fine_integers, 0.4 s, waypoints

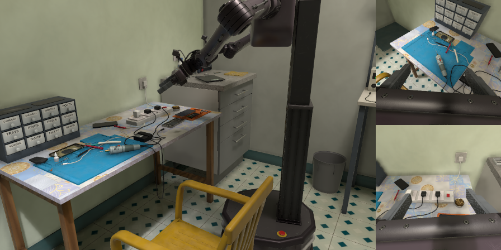R 518 -254 366, 88 -19 -44, -21 -98 0, 110. L 497 304 321, 78 25 -57, 31 -95 0, 110. Base. Camera 15 1533 603, 27 -91 -33, -96 -28 -2
51792,-25419,36637,25629,-2682,15980,11000,49712,30413,32119,-26326,-4129,-13692,11000,0,0,0

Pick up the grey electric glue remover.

51788,-25287,36654,25585,-2648,15985,11000,49627,30545,32114,-26344,-4180,-13771,11000,8125,-3739,129
